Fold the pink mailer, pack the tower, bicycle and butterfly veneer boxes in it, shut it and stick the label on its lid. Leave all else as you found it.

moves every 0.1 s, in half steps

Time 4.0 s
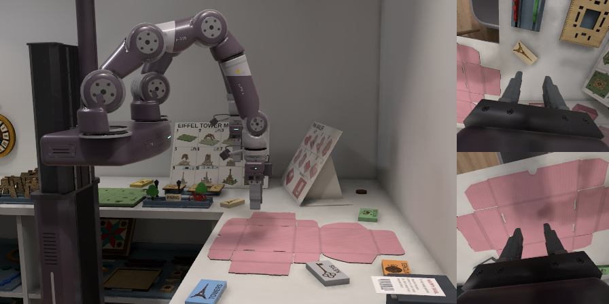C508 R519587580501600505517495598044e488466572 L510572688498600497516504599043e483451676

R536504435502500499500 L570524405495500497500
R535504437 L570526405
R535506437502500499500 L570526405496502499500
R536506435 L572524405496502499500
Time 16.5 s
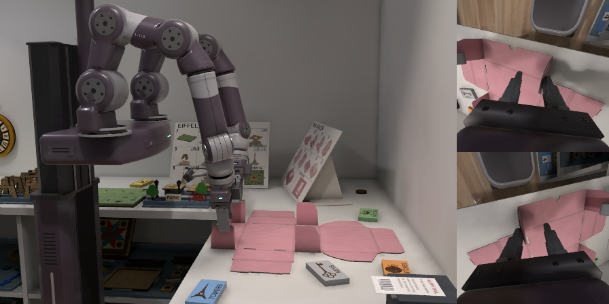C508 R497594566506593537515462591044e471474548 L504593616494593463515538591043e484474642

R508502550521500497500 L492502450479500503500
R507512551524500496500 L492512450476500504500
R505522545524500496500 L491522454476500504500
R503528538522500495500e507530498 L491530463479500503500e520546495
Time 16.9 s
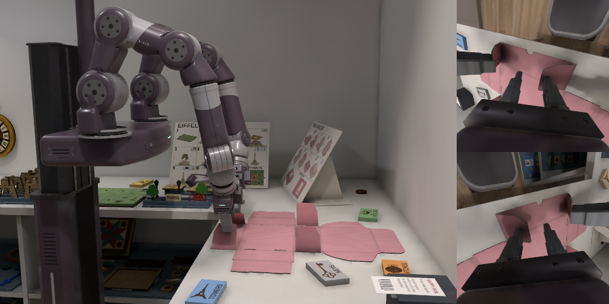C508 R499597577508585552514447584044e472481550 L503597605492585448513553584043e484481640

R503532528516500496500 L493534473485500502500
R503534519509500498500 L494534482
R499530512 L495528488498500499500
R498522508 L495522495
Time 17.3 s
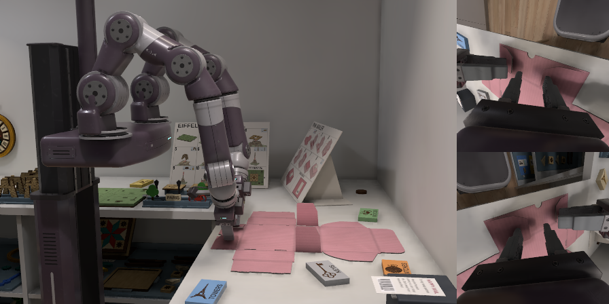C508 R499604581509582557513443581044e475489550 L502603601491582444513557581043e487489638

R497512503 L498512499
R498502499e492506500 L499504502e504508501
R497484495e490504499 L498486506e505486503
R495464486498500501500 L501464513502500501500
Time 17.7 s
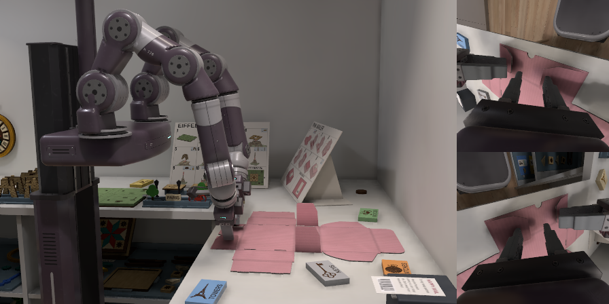C508 R499602580509582557513443581044e473490550 L502601602491582444513557581043e488489639

R493446471485500502500 L505446530515500498500
R491440454470500505500 L506440549530500495500
R494444428461500506500 L517442571539500494500
R502454405459500508500 L531454589541500494500
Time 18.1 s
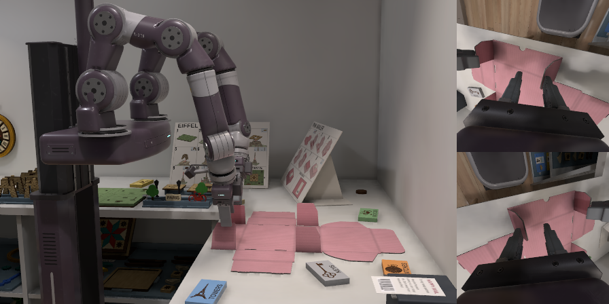C508 R498591567506593537515462591044e470474550 L505590614494593463515537592043e486473640

R518472393463500507500 L549472596535500495500
R529490390472500505500 L562490595528500495500
R537502392478500505500 L567502592523500498500
R538508394481500503500 L568508588519500499500
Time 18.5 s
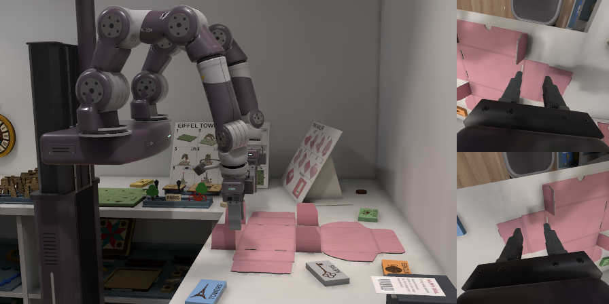C508 R504588547503598521516479596044e476467542 L517588632497598480516521597043e494466645

R538518396483500502500 L569516584515500498500
R540526403485500502500 L566526579514500495500
R538544425489500501500 L559546561511500497500
R534558449 L548560539
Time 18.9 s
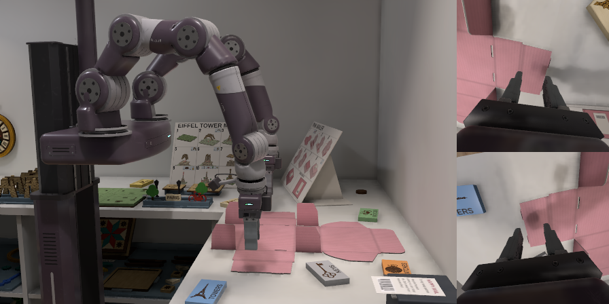C508 R513597526501599512516488598044e483475532 L533596649498599489516512598043e503474653

R522546471496500499500 L530546520
R508524486 L514522510
R500506494 L501506504
hold
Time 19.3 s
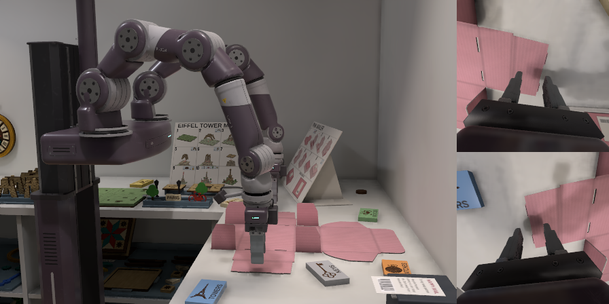C508 R515602523502599511516489598044e485482530 L536601651498599489516511598043e506481654

hold
L500500500
hold
hold
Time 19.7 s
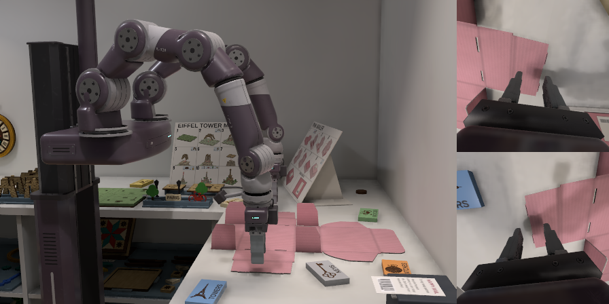C508 R516602523502599511516489598044e485482530 L536601651498599489516511598043e506481654

R503520511 L497520503
R507540520498500499500 L497542503502498501500
R508538517 L499540502
R506526510 L499526502
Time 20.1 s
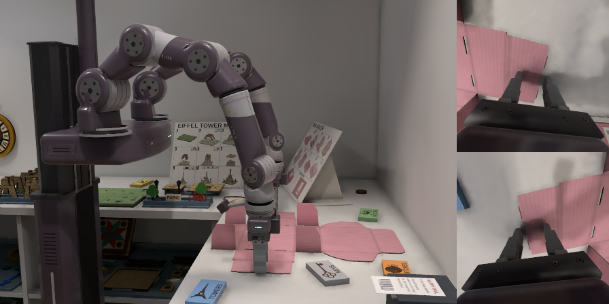C508 R517609526502600510516490598044e488488532 L536609651498599490515510598043e508487654

R500518506 L498516499
R497512503 L496510499501500498500
R498508506498500499500 L498506493
R499508512498500501500 L497506487502500499500
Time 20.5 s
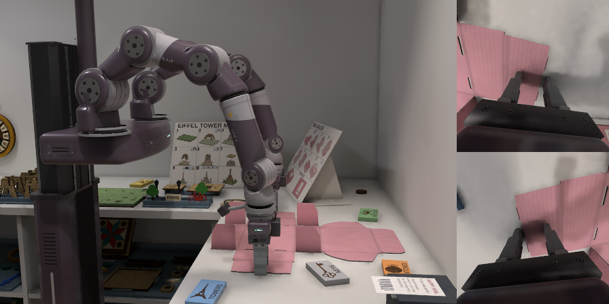C508 R517611527502600508516492598045e489490532 L536610651499600492515509598045e508489654

R498506514 L496504484502500501500
R500504515 L495502486
R499496512 L498496491
R499488510 L499486496
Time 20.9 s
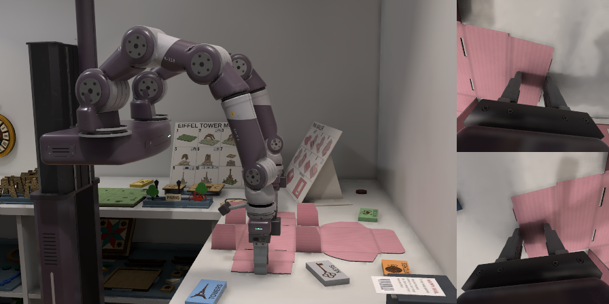C508 R518610528501600507516493598046e489489534 L536610649499600493515507599045e508489652

R499476510 L498476493
R497468512 L494468490498500499500
R498468516496500501500 L494466484504500499500
R499470520487500503500 L493468480513500499500
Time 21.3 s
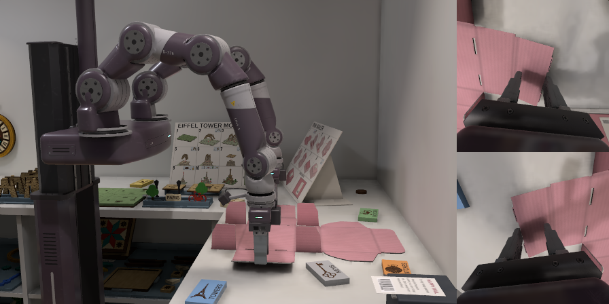C508 R518605530501600505516495599046e489484536 L535604648500600495515505599045e507483650

R500474525481498503500 L492474475519500499500
R501478527478498505500 L493478471521500497500
R503482530479500503500 L494482469521500497500
R501488527483500502500 L493490471515500498500
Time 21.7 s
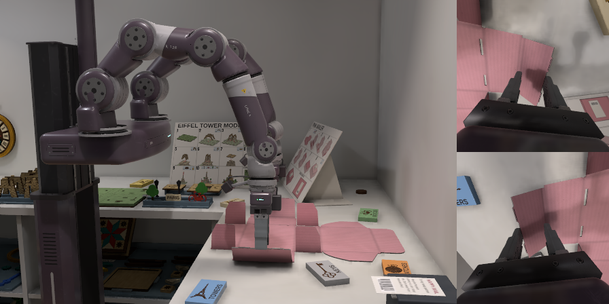C508 R518599534498599485516515598046e489479546 L535598643502599516515484598045e504478640

R498502499506498500500 L498504501494500500500
R491520471530498497500 L502520532472502503500
R491532463536500495500 L504534540464500505500
R496532468533500492500 L505532535468500504500
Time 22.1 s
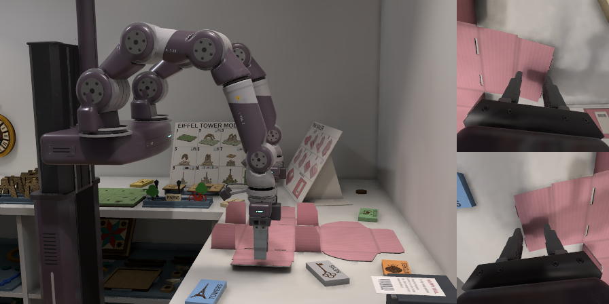C508 R518603530499600499516501599044e490481538 L535602648499600501515499599043e508480648

R497522481522500493500 L503522521479500501500
R496510491511500497500 L499510510488500499500
hold
hold
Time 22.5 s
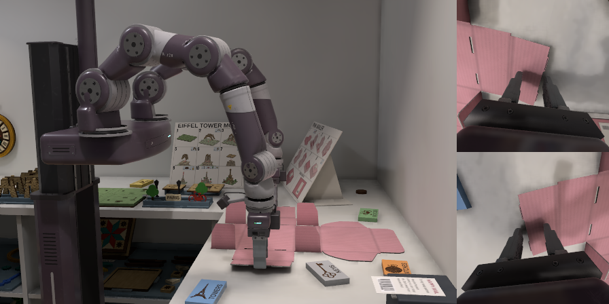C508 R517606527501599510516490598044e489485532 L536605651499600490515510598043e508484655

hold
hold
R498518508 L499518502500502500500
R496534514 L501534504
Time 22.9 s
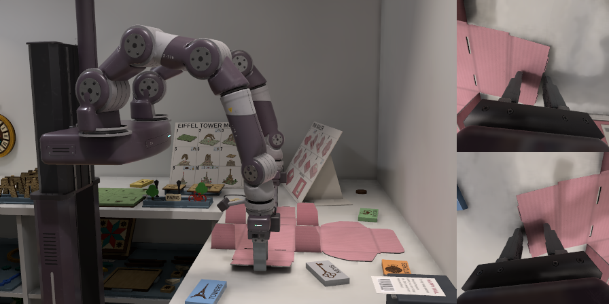C508 R517609528501599510516490598044e489487532 L536608651498599490516510598043e509486655

R498524514 L501524498500502500500
R501504513 L498504491
R501496513502500499500 L497496489
R499490510 L496488491
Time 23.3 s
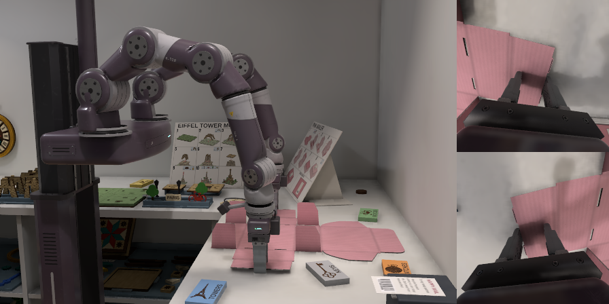C508 R517610530502599510516490598045e490489533 L536609650499600491516510598045e509488654

R499478510 L496478491
R499472512500498500500 L495470488
R498468516 L494468484
R499468520498500501500 L493468480502500501500
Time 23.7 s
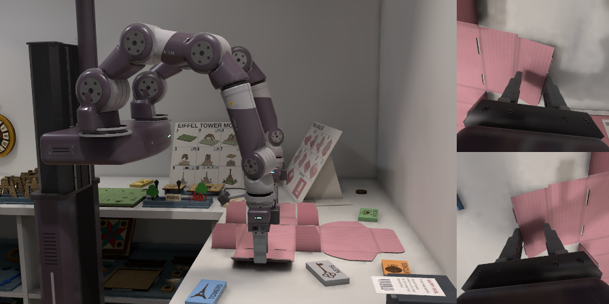C508 R518605531502600509516491598045e489483535 L536604649499600491516509598045e508483652

R501468527493500502500 L493468473506500500500
R500470531489498503500 L492472469511500499500
R501478535478498505500 L491478464521502499500
R503484538470500505500 L490482460530500497500
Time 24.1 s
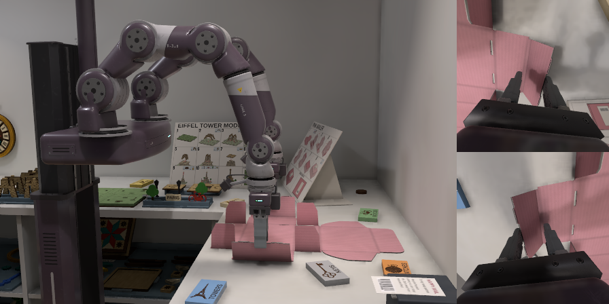C508 R518599537500600498515502599045e490477544 L535598643500600502516498599044e507477644

R503488542468500504500 L491488456533500494500
R505492543470500505500e506508574 L491494454529500493500
R505498543479500503500e510512558 L491498456519500497500
R505504545494500500500 L491504456506500500500
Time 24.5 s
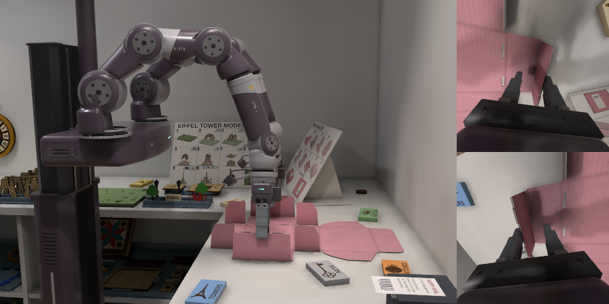C508 R520597547496597477515524596044e491478559 L533597633503597523516477596044e502478629

R504510547515500498500 L493508457485502502500
R503512544534500496500 L490512458467502506500
R501512535543498495500 L492512467459500506500
R502512525545498493500 L495512478457500505500
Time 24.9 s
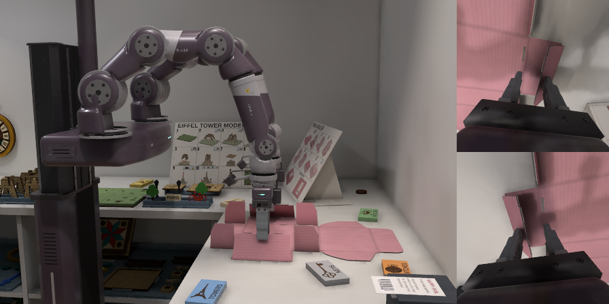C508 R521600556499600500515500599044e493478558 L531599624499600500516500599043e504478630

R503512519545500493500 L498510485457500507500
R504516518546500491500 L498516485455500507500
R504520516546500491500 L498522483453500506500
R503518511535500493500 L499518489464500503500
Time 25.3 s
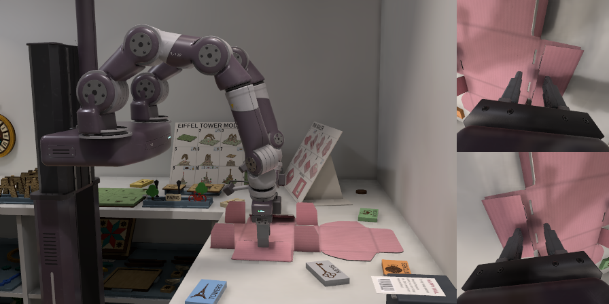C508 R522604559504595531515469594044e491484547 L531603621494595469516532594043e506484641

R503510505522500495500 L499512496479500501500
R500490500 L498492499
R497470495502500499526e485480496 L499470504498500501527
R494454484496500501500e480464499 L500454516504500499500e497484503
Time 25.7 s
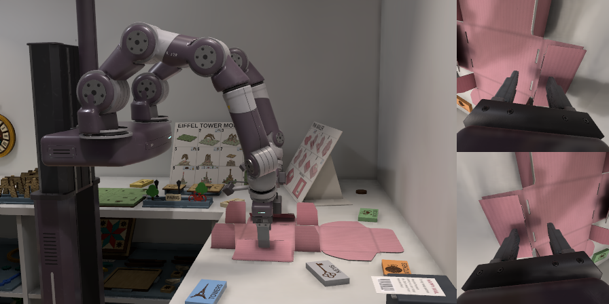C508 R522602559506593537514463592058e489485543 L531601621494593463516537592057e506484644

R491448471487500503536 L500448531513500497536
R490466460479500503500 L502464540521500497500
R491492456474500504500 L505490543526500496500
R495520464476500504500 L507520537524500496500
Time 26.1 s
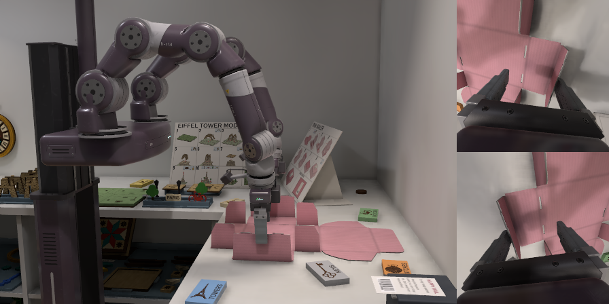C508 R520596550504598522515478596094e487477544 L532595630497598478516522596093e503476645

R496540474479500503500 L504540526521500497500
R498536485485500502500 L502536515515500498500
R498520493491500502500 L498518506509500498500
R496506499 L495506503
